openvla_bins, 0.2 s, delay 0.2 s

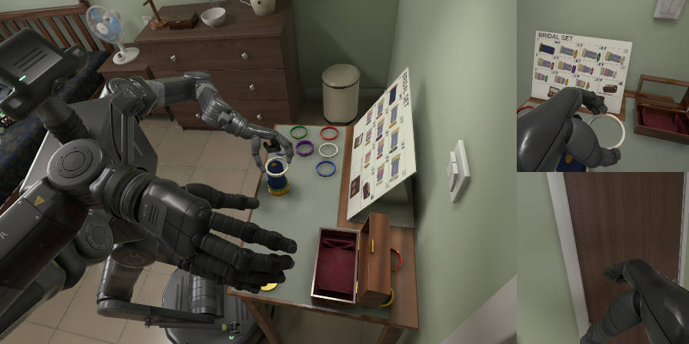R 7 59 372, 91 18 36, 29 32 -90, 96, tips 15 -12 123, 21 106 124, 4 106 125, -13 107 122, -28 104 102. L 50 -25 938, 37 92 15, -93 37 3, 63, tips 16 -7 125, 24 -84 125, 6 -87 125, -10 -40 64, -21 -40 58. Camera 915, -18 -62 -76

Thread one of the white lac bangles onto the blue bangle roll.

128 128 128 128 128 128 255 128 128 128 128 128 128 128 128 128 128 128 128 128 128 128 129 131 156 127 126 125 128 128 128 128 128 128 128 128 128 128 128 128 128 128 128 128
